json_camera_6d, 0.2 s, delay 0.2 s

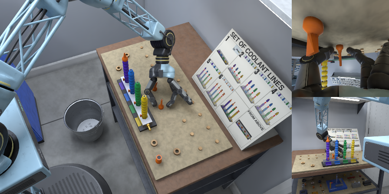R 71 25 1092, 0 98 19, 99 3 -14, 38, tips 0 -32 174, 30 124 158, 0 30 178, -30 124 157. Base. Camera 957, 0 -56 -83
{"arm": {"position": [0.071, 0.025, 1.092], "rotation": [0.139, -0.189, 0.972, 0.990, 0.028, -0.136], "gripper": 0.038, "thumb": [0.000, -0.032, 0.174], "index": [0.030, 0.124, 0.158], "middle": [0.000, 0.030, 0.178], "ring": [-0.030, 0.124, 0.157]}, "base": [0.000, 0.000, 0.000]}

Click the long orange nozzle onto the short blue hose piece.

{"arm": {"position": [0.069, 0.011, 1.091], "rotation": [0.142, -0.190, 0.971, 0.990, 0.029, -0.139], "gripper": 0.050, "thumb": [0.000, -0.043, 0.177], "index": [0.030, 0.125, 0.157], "middle": [0.000, 0.030, 0.178], "ring": [-0.030, 0.126, 0.156]}, "base": [0.000, 0.000, 0.000]}
